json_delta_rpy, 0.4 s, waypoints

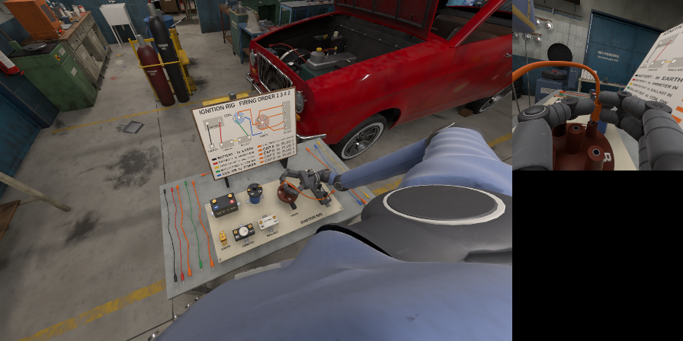R 508 -372 980, 17 98 11, 98 -18 12, 5, tips 0 -15 157, 15 10 160, -15 13 160. Base. Camera 121 -43 1725, 56 -26 -79, -43 -90 0

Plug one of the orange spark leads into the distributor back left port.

{"arm": {"position": {"x": -2.5, "y": 3.5, "z": -5.9}, "rotation": {"roll": 0.1, "pitch": 0.3, "yaw": 0.1}, "grip": 0.00, "thumb": {"thumb_x": 0.0, "thumb_y": 14.2, "thumb_z": -8.9}, "index": {"index_x": 0.0, "index_y": -12.1, "index_z": -7.3}, "middle": {"middle_x": 0.0, "middle_y": -13.6, "middle_z": -7.3}}, "base": {"forward": 0.0, "left": -0.1, "turn_left": 0.0}}
